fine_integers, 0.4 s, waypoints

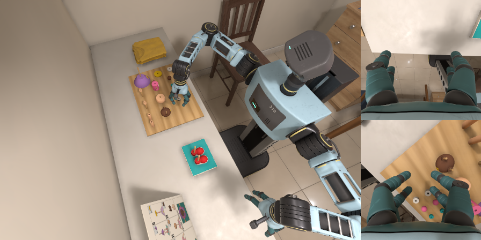R 440 -269 115, 12 15 -98, 80 -60 0, 38, tips 19 -27 131, 19 27 131, -19 27 131, -19 -27 131. L 377 361 211, 0 0 -100, 0 -100 0, 112, tips 19 66 131, 19 -66 131, -19 -66 131, -19 66 131. Base. Camera 635 244 945, -16 -43 -89, -92 39 -2
44016,-26871,11484,-27253,-13558,-2675,3796,1858,-2702,13096,1857,2713,13134,-1857,2715,13080,-1857,-2708,13097,37698,36113,21119,31407,1,-22,11170,1856,6610,13104,1857,-6608,13104,-1857,-6608,13104,-1857,6612,13102,0,0,0

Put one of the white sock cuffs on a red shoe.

42300,-33575,4873,-26449,-14689,-2753,3801,1858,-2724,13095,1857,2686,13134,-1857,2747,13049,-1857,-2674,13097,37703,36103,21117,31423,1,-38,11170,1856,6611,13104,1857,-6608,13104,-1857,-6608,13104,-1857,6614,13101,-8,-4,-3
